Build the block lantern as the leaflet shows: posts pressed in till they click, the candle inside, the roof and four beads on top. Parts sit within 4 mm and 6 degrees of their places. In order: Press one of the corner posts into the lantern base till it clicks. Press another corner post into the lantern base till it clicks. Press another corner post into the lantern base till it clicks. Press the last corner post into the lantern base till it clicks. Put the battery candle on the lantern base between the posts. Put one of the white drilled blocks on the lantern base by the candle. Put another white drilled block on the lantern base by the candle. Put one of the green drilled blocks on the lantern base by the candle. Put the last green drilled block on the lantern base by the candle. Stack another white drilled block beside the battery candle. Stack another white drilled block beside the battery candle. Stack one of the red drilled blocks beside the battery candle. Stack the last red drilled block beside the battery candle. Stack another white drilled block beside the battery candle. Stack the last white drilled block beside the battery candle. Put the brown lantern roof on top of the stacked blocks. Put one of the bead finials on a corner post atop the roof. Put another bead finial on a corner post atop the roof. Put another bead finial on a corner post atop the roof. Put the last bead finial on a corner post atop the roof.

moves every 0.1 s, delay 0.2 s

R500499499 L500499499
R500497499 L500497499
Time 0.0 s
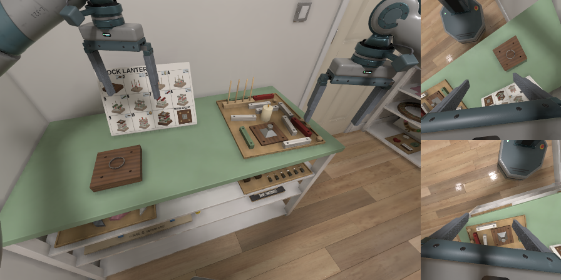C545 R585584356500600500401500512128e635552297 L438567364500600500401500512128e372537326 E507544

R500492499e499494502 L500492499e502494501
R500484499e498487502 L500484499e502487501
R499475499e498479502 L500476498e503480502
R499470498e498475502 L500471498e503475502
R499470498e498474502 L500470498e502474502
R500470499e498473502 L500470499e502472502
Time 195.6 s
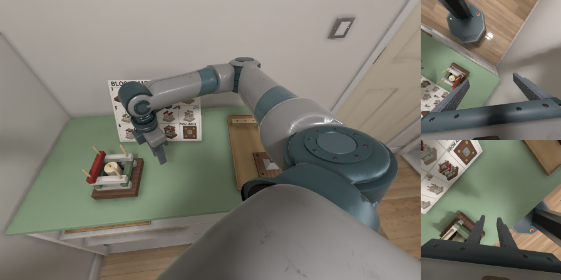C551 R450637340500600501563501422035e521577381 L353566266500600500431500428128e345535190 E454550

R564510513500526500500
R564510513500526500500e572491492
R565510513500526499500e572487489
R565510513500526499500e573484485
R566510514500526499500
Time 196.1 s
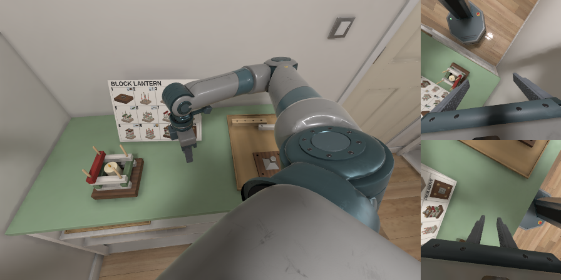C551 R475642345500600501531501405035e550577380 L353566266500600500431500428128e344535190 E454550

R567510513500526500500
R568510513500526500500
R569509512500526500500
R569509512500526500500
R570509510500526500500
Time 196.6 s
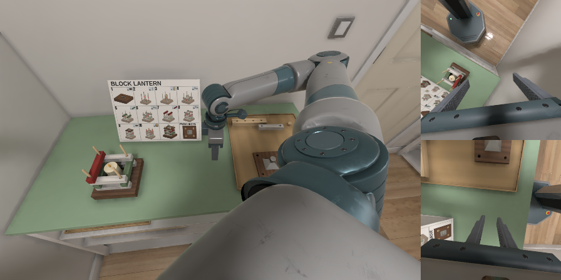C551 R501646351500600501496501400035e580569372 L353566266500600500431500428128e344535190 E454550

R570509509500526500500
R571509507500526499500
R570509506500526499500
R570510505501526500500e539460455
R569510504501526500500
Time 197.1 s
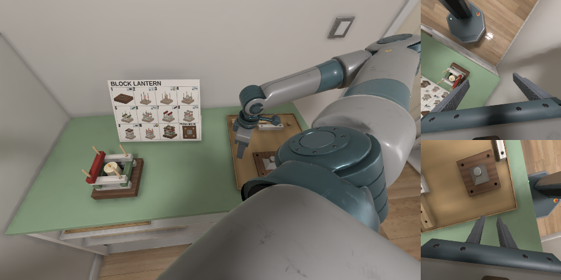C551 R528650356501600500461500408035e605553357 L353566266500600500431500428128e344535190 E454550

R569509503501526500500
R568509502500526500500
R567509502500526500500
R566509502500526500500
R565509503500526500500e514479468
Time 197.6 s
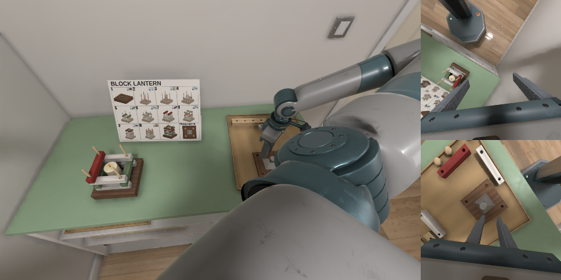C551 R555654358501600500431501427035e619537339 L352565266500600500431500428128e344535191 E454550

R565509504501526500500
R565510504501526500500
R565510504501526499500
R565509504500526499500
R562508505500524499500e506494485
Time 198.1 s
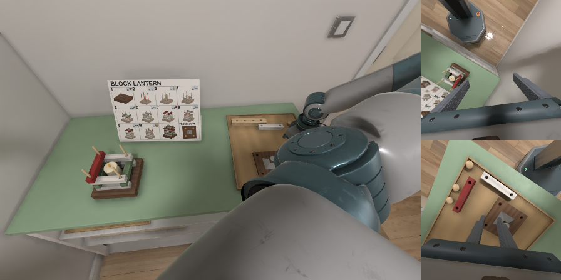C551 R581658360500600500410500456035e625527327 L352565266500600500431500428128e344535191 E454550

R557508505500522500500
R546506505501518500500
R534504503501513500500
R521502502501508499500
R511500500
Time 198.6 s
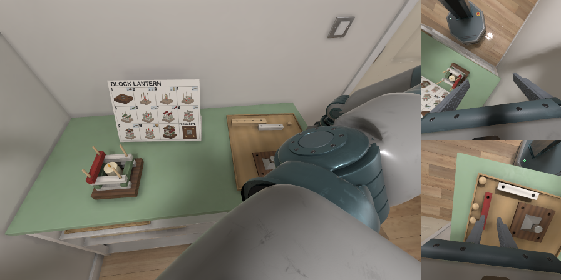C551 R603662362500600500401500485035e627525321 L352566266500600500431500428128e344535191 E454550

R505500500500502499500
R502499499
hold
hold
hold
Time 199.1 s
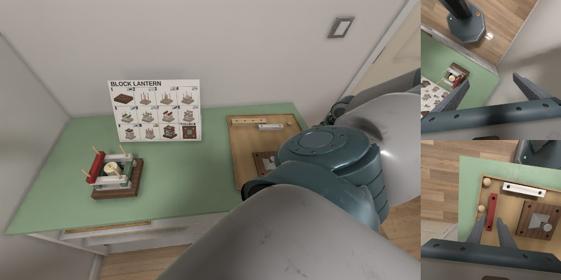C551 R607663363501600500400501490035e627525320 L352566266500600500431500428128e344535191 E454550

hold
hold
hold
R498499498
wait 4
R499505499500500501500
R498512500500500502500
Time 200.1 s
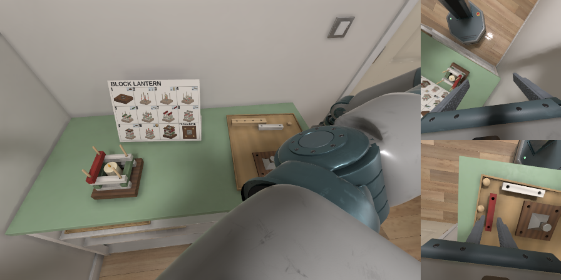C551 R606663362501600500400501490035e627525320 L352566266500600500431500428128e344535191 E454550

R497520500
R498523501
R499522500
R500518500
R500511499e499510506
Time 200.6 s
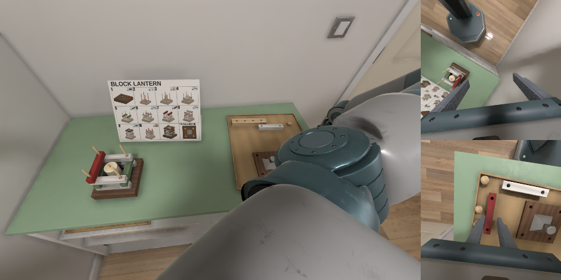C551 R605669363499600500400499490035e626528323 L352566266500600500431500428128e344535191 E454550

hold
hold
R501500498500500500465
hold
hold
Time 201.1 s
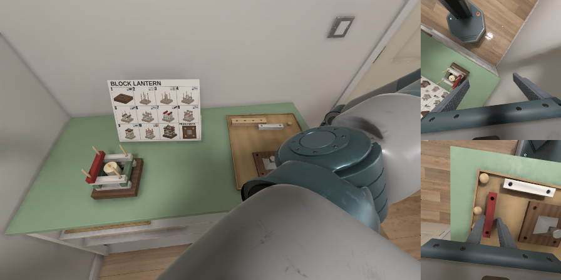C551 R605673363499600500400499490034e626531326 L352565266500600500431500428128e344535191 E454550

hold
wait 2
R500489499
R498478499
R490464498
R479457497
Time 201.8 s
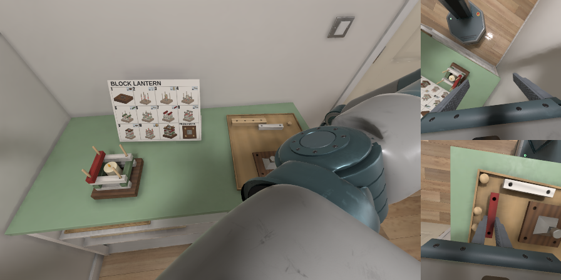C551 R606673363499600500400499490021e626531326 L352565266500600500431500428128e344535191 E454550

R460462495e501484489
R444471494e497494502
R433480494500500500500e496505511
R428484494e494512519
R427485493e493517523
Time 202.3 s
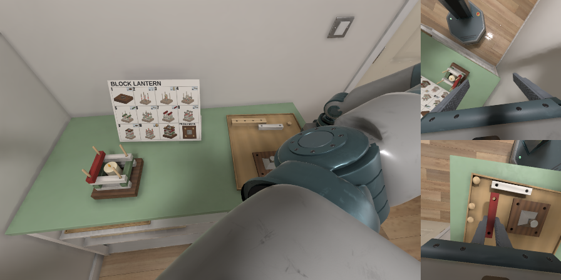C551 R596659362500600500400500491021e627524321 L352566266500600500431500428128e344535191 E454550

R426484493e491520528
R426485492e489526532
R426485492
R426485492
R426485493500501500500
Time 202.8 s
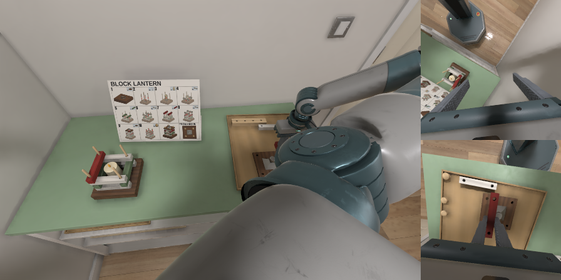C551 R567653360500600500400500491021e624530329 L352566266500600500431500428128e344535191 E454550

R426485493
R426485493
R426485492
R426485492
R426485492
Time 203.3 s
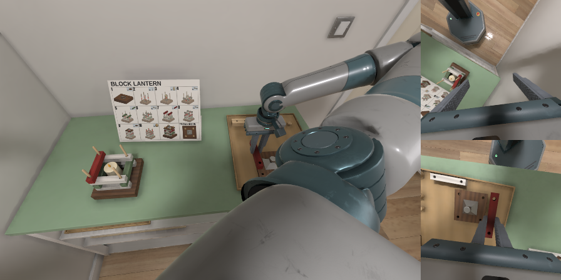C551 R538648357500600500400500492021e614544347 L352566266500600500431500428128e344535191 E454550

R426485492
R425485493
R425485492e422536543
R426484492500500500500e419528539
R426484492
